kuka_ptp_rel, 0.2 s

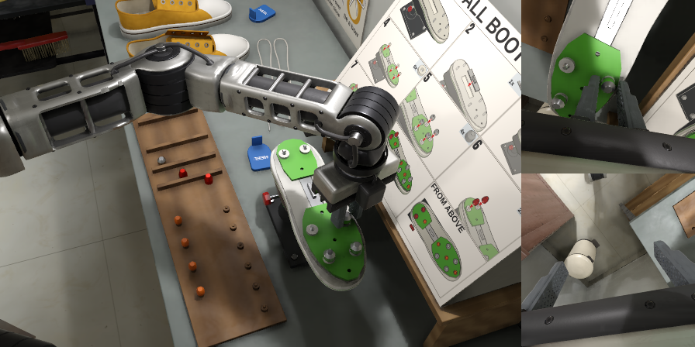R joints 127 34 -89 111 -53 99 -100, 321 -98 355, 0 0 -100, 0 100 0, 110. L joints 87 38 -76 63 -98 99 149, 565 294 180, 0 0 -100, 81 58 0, 23. Torso joints 357. Base. Camera 474 -176 873, -5 61 -79, 100 9 0

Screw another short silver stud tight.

L: PTP_REL {A1 -0.20, A2 -0.14, A3 0.47, A4 -0.11, A5 -0.34, A6 0.23, A7 12.74}
L: GRIP(8.8)
